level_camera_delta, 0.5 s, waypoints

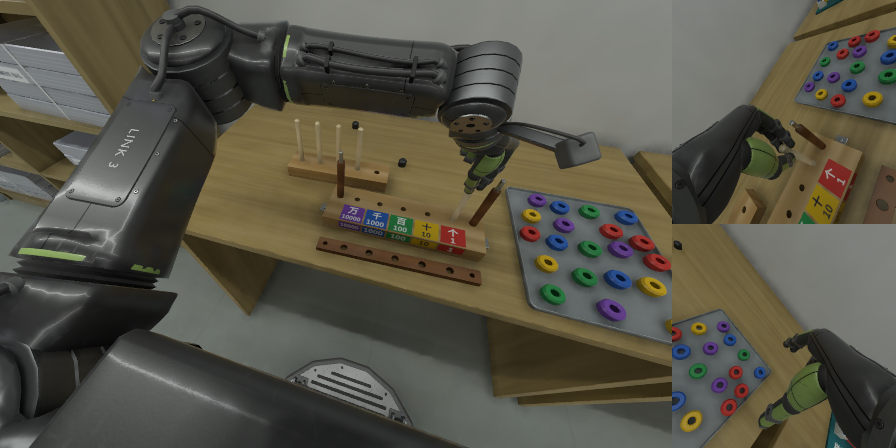R 625 211 275, 0 100 1, -6 -1 100, 96, tips 15 -12 123, 23 106 124, 6 106 125, -10 40 66, -21 39 60. L 245 289 320, 7 100 7, -78 10 -62, 5, tips 15 -37 124, 24 -56 125, 5 -57 125, -10 -43 56, -22 -42 51. Base. Camera 1224, 0 78 62, 100 0 0

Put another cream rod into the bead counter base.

R500500500t500500500i499500500m499500500r500500501l500500500 L475450523500500500518t500509500i500490500m501491500r500503508l501502506 B500500500
